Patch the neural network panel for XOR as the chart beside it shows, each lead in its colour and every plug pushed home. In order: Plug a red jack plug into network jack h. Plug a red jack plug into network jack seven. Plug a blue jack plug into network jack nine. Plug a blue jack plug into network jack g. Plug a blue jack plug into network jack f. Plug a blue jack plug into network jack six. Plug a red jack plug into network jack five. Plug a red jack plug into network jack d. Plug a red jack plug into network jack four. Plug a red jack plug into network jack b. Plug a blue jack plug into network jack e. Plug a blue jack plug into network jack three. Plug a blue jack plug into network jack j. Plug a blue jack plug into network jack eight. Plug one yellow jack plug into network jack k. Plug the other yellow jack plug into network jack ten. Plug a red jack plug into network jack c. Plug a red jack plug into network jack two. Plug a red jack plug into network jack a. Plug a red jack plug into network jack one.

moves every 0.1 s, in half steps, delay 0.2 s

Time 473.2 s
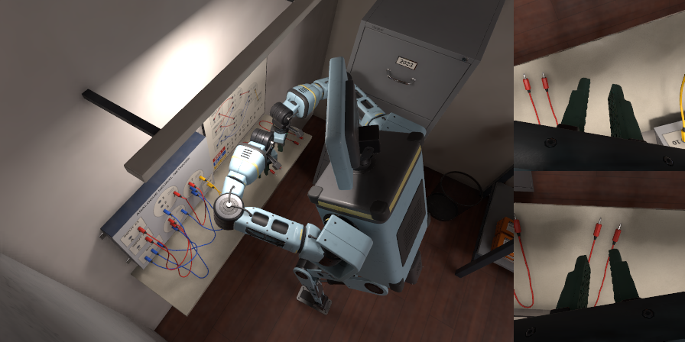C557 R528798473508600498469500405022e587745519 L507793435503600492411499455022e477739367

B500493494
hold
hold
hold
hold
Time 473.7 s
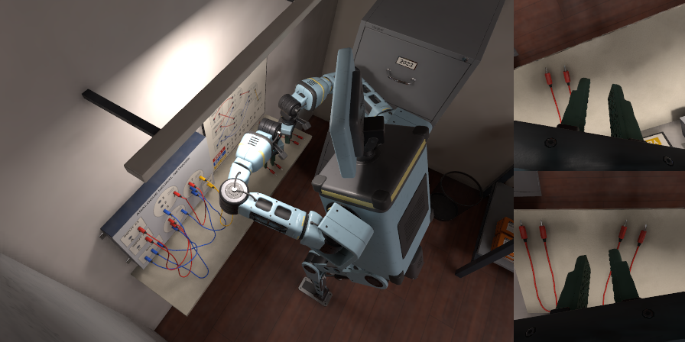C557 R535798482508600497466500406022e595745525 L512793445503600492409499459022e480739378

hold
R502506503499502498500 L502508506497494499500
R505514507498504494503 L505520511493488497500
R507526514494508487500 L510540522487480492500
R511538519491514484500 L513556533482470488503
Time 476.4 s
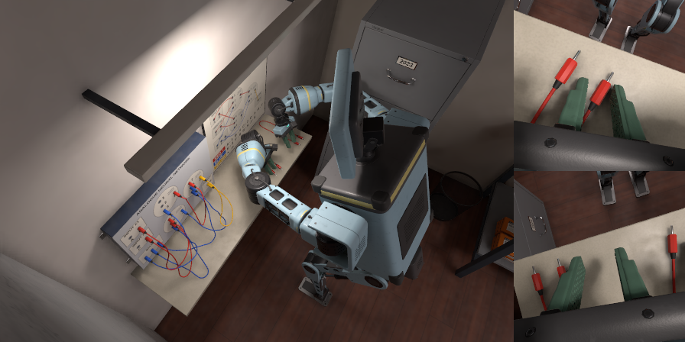C557 R542822494539587470440500420034e596760524 L520838466550583476457500410026e502771405

hold
L497502499500500500474
hold
hold
hold
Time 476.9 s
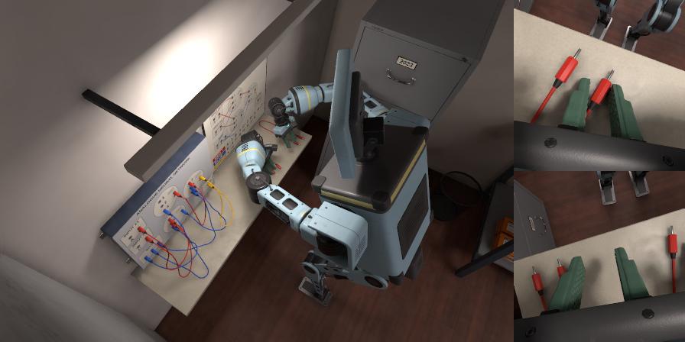C557 R543822494539587470440500420034e596760524 L520838466550583476456500410015e502771406

hold
hold
L503494498
L504484495
R495502493 L502470489500502500500
R490504485 L496462481500508500500
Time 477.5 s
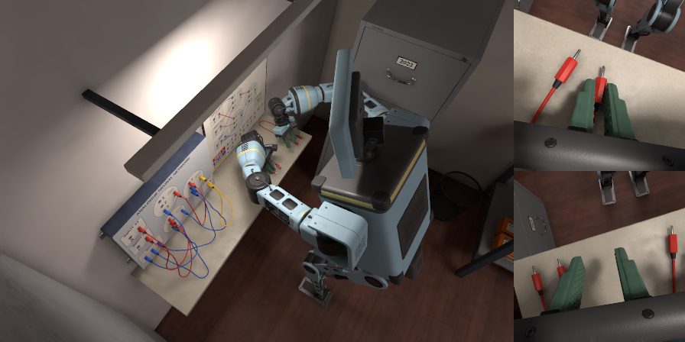C557 R542822494539587470440500420034e596760524 L521837466550583476457500410011e502771405

R480510468 L480464468501516502500
R473514453501500502500 L462470456501524502500
R466516443 L448478446501530502500
R463516438501500502500 L442482443501532502500
R463516438501500502500 L443484445501532502500
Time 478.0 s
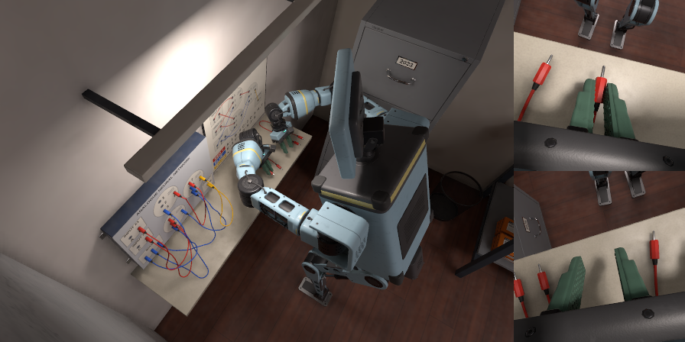C557 R538825486538588471440500420034e592762521 L515829457545584470445500417011e494766399

R464516444501500502500 L448486449501530502500
R474512459501500502500 L461488461499522503500
R485508474501500502500 L476492475498514501500
R494504487 L488496489
hold
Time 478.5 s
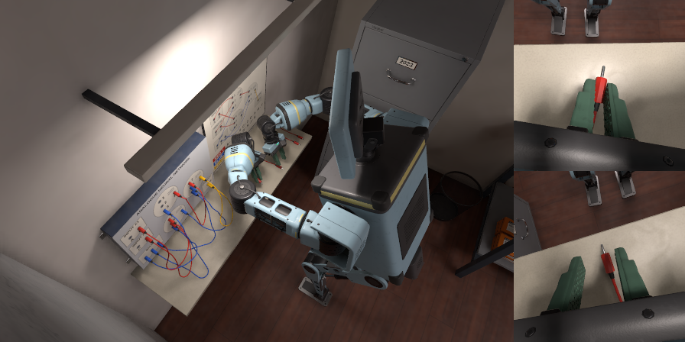C557 R529828472537588472440500420034e581765514 L502825445535585461426500433011e487762391

hold
hold
R499508503500502500495
R499520503501504502490
R501532504501506502500
R499540506500506500500
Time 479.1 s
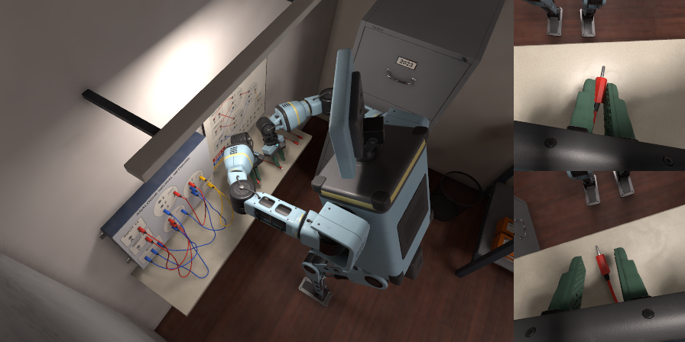C557 R529830471537589472439500421026e580766513 L501825444534585460425499434011e487761390

R496538505500504500500
R495528503
R496518505
R495510503
hold
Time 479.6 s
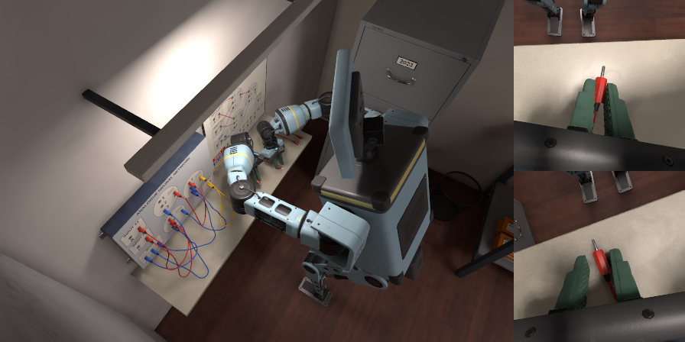C557 R528839473535589471436500423024e581770511 L501825444534585460425499434011e487761390

hold
hold
R500500500500500500476
hold
hold
hold
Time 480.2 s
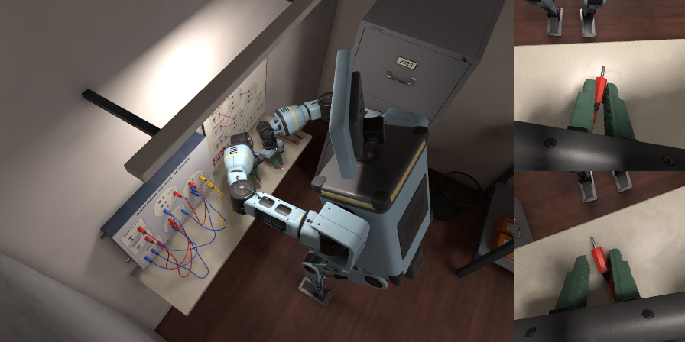C557 R528839473535589471436500423017e580771511 L501825444534585460425499434011e487761390

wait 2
R503494498
R507486495
R510470490501498502500e507478514 L502494496503502501500
R517456486503496505500 L506486491505506504500
R524440479508492509500 L512470482510512508500
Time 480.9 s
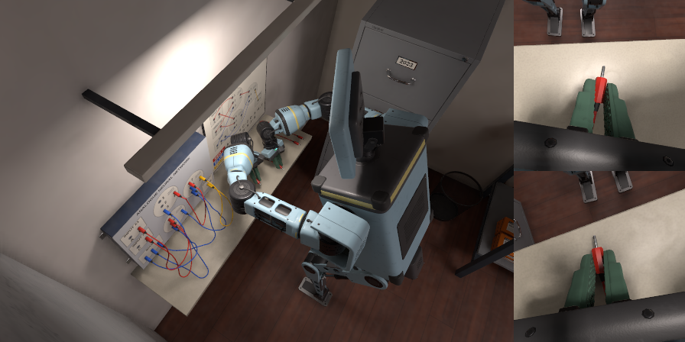C557 R529838472535589471436500423011e581770511 L501825444534585460425500434011e487761390

R531428471511486512500 L518454473515518511500
R535418466511482516500 L526438463522524514500e466448441
R537414465515478521500 L530428455526526516500
R538412464516476523500 L533422453530530516500
R538414464514476524500 L532422454529530514500
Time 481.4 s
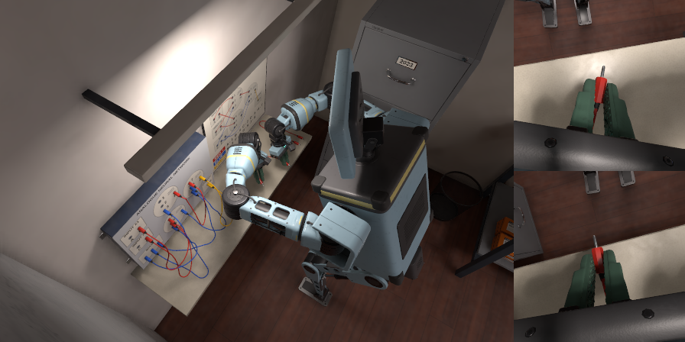C557 R535821466528594481444500417011e585760518 L505815438521592467416500445011e481754381

R533422467510478522500 L529430458527526511500
R528436474510482518500 L524442464522522507500
R519456482506488513500 L516460474516516506500
R512472489503492508500 L509474484509510503500
R505486497 L505488494503506501500
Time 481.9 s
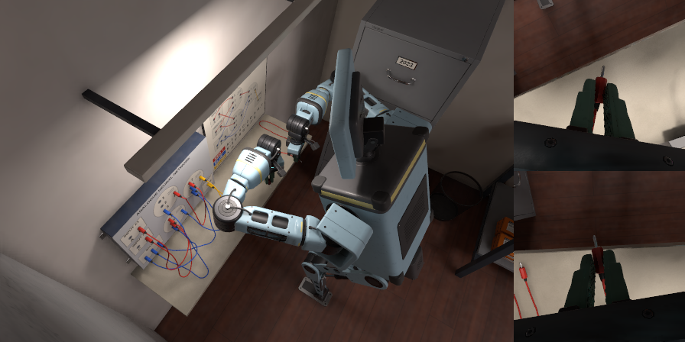C557 R544800458509600496462500407011e587746520 L513796427504599490405500467011e475742364

R502496499500498500500
L500500500500500500500
hold
hold
hold
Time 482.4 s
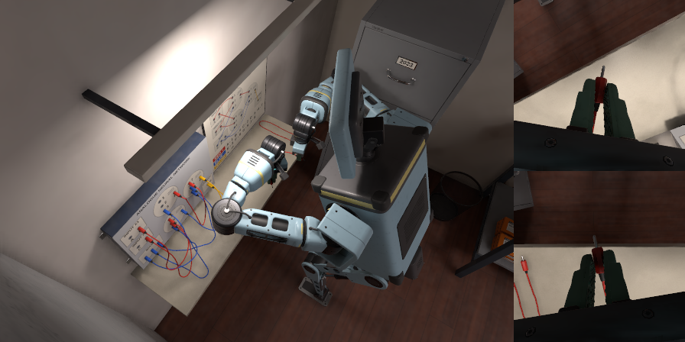C557 R546796456505600498466500406011e588744521 L515793424502600494404500472011e475740361

R499500498
hold
hold
hold
hold
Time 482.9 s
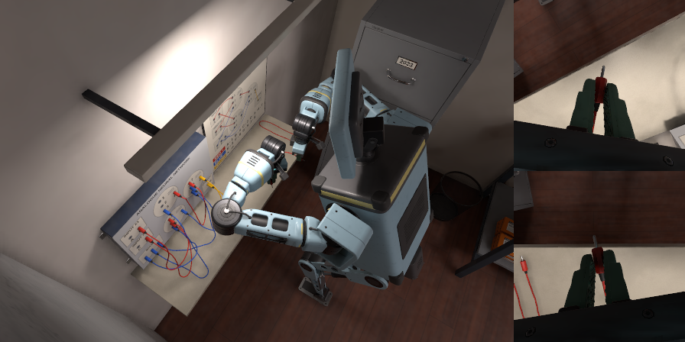C557 R546796456505600498466500406011e587744520 L514793424502600494404500472011e475740361

B501502504
B503507514
B505514529
B508521543
B510527554
